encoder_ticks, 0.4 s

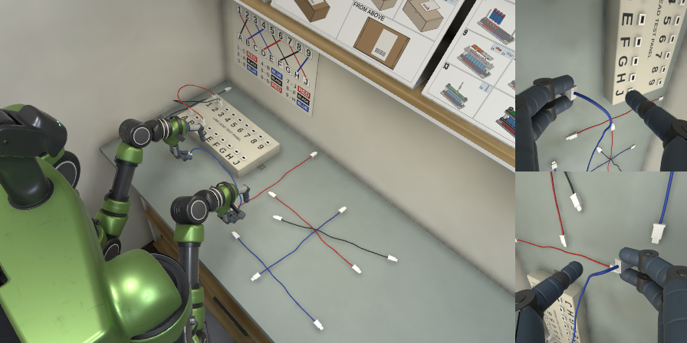R joints -49 6 120 136 69 37, 502 78 102, 50 5 -86, -86 -8 -50, 38, tips 0 -28 145, 12 27 147, -12 27 147. L joints 26 -1 135 31 -70 157, 531 338 140, 50 -5 -86, 86 -7 50, 54, tips 0 35 146, 12 -36 147, -12 -37 147. Torso joints 519. Base. Camera 4 -576 1218, 43 49 -76, 75 -66 0
1494,2112,3411,3595,2831,2471,38,0,-28,145,12,27,147,-12,27,147,2340,2042,3581,2400,1254,3837,54,0,35,146,12,-36,147,-12,-37,147,519,0,0,2048

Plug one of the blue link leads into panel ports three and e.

1494,2112,3411,3595,2831,2471,38,0,-28,146,12,27,146,-12,27,146,2339,2043,3583,2399,1252,3839,36,0,19,142,12,-25,144,-12,-26,145,519,0,0,2048
